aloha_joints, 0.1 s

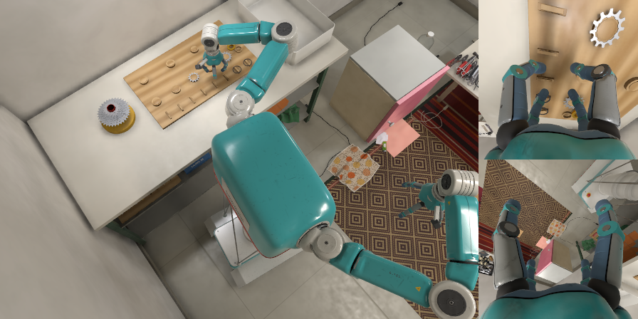R joints 113 84 -81 114 -60 98 145, 376 -304 282, 0 0 -100, 0 100 0, 126, tips 0 -73 123, 72 0 123, 0 72 123, -72 0 123. L joints 94 42 112 123 87 80 9, 109 609 80, 0 0 -100, -90 44 0, 52, tips 0 33 123, 33 0 123, 0 -33 123, -33 0 123. Torso joints 386. Base. Camera -237 -268 1332, 17 33 -93, 87 -49 -1
[1.644, 0.734, 1.956, 2.151, 1.515, 1.389, 0.154, 0.41, 0.000, 0.033, 0.123, 0.033, 0.000, 0.123, 0.000, -0.033, 0.123, -0.033, 0.000, 0.123, 1.968, 1.474, -1.413, 1.987, -1.046, 1.707, 2.524, 1.00, 0.000, -0.073, 0.123, 0.072, 0.000, 0.123, 0.000, 0.072, 0.123, -0.072, 0.000, 0.123, 0.386, 0.000, 0.000, 0.000]

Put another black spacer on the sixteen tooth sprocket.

[1.674, 0.601, 1.983, 2.106, 1.522, 1.380, 0.249, 0.42, 0.000, 0.034, 0.124, 0.033, 0.000, 0.123, 0.000, -0.033, 0.124, -0.033, 0.000, 0.124, 1.968, 1.475, -1.413, 1.988, -1.045, 1.707, 2.525, 1.00, 0.000, -0.073, 0.123, 0.072, 0.000, 0.123, 0.000, 0.072, 0.123, -0.072, 0.000, 0.123, 0.386, 0.000, 0.000, 0.000]
